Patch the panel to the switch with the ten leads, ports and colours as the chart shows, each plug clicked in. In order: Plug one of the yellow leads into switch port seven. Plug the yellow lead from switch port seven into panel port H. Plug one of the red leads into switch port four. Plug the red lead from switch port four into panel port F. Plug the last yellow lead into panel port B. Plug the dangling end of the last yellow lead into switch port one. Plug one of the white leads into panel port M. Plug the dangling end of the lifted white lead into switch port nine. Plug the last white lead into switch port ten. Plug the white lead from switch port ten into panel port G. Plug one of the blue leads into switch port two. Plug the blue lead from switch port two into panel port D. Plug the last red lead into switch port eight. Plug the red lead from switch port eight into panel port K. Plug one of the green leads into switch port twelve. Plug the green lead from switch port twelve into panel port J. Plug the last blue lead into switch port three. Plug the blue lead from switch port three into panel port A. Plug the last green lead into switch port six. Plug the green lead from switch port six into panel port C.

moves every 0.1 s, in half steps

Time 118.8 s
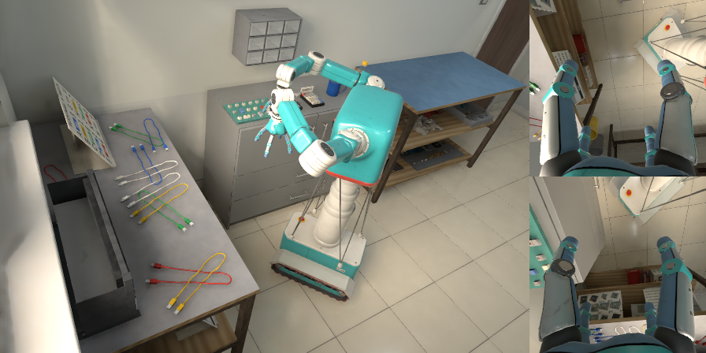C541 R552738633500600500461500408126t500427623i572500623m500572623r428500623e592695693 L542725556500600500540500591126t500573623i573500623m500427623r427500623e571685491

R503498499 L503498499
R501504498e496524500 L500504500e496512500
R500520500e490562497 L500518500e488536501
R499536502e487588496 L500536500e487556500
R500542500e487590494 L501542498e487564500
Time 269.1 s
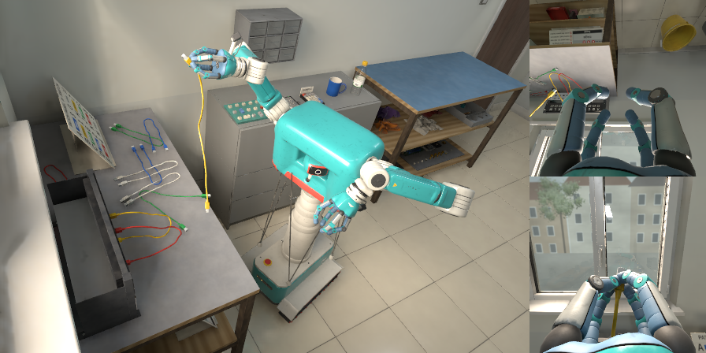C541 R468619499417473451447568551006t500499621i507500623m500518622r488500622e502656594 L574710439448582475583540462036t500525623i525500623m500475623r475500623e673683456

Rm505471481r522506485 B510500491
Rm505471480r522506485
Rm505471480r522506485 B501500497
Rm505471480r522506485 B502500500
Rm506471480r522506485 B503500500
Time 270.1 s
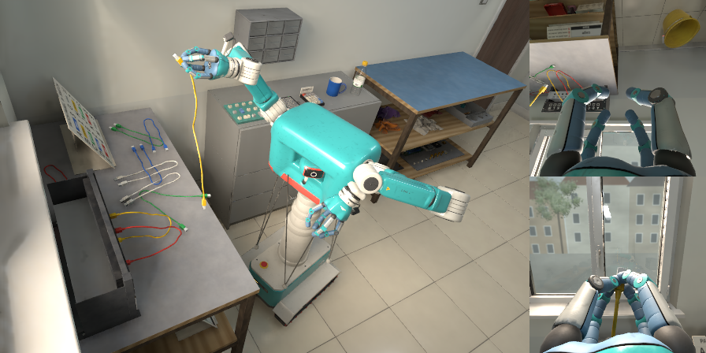C541 R463619497416473452448568552006t500499621i507500623m500518622r488500622e498656591 L568710435448582476582541460036t500525623i525500623m500475623r475500623e667683450

Rm506471480r522506485 B508500502
Rm506471480r521506485 B509500502
Rm506471480r521506485 B510500502
Rm506471480r521506485 B510500502
Rm506471480r521506485 B510500501
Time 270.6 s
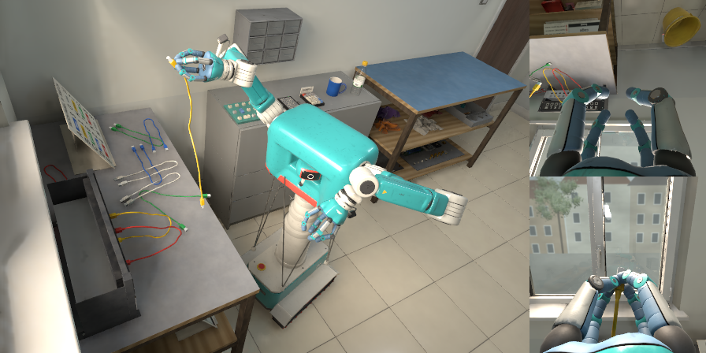C541 R460619492417473452448568552006t500499621i507500623m500518622r488500622e494656587 L565710431448582475582540461036t500525623i525500623m500475623r475500623e664683447

Rm506471480r521506485 B511500501
R503496504m506471480r521506485 B511500501
Rm506471480r521506485 B511500501
Rm506470480r521506485 B510500500
Rm506470480r521506485 B510500500
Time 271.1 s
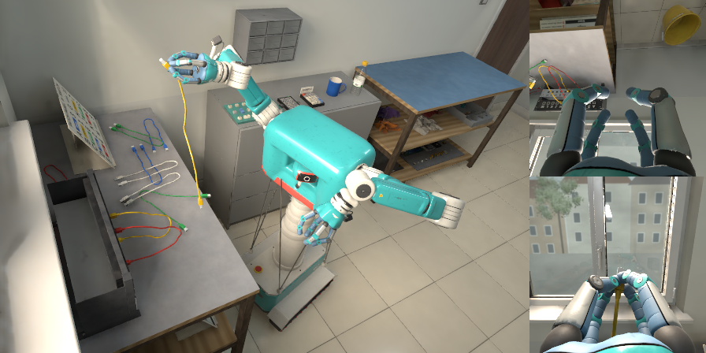C541 R456619488417473452448568551006t500499621i507500623m500518622r488500622e490656582 L561710427448582475583541461036t500525623i525500623m500475623r475500623e660683443

Rm506470480r521506485 B510500501
Rm506470479r521506485 B510500501
Rm506470479r521506485 B510500501
Rm506470479r521506485 B509500501
Rm506470479r521506485 B508500501
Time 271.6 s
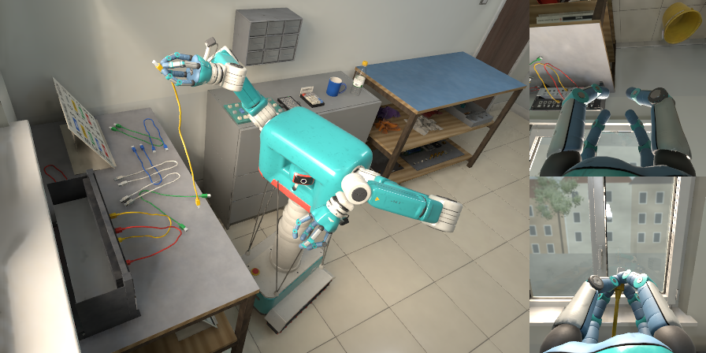C541 R452619484417473452448568551006t500499621i507500623m500518622r488500622e486656579 L558710423448582475583541461036t500525623i525500623m500475623r475500623e656683439

Rm506470479r521506485 B507500501
Rm506470479r521507485 B506500501
Rm506470479r521507485 B506500501
Rm506470479r521507485 B505500501
Rm506470479r521507485 B504500501
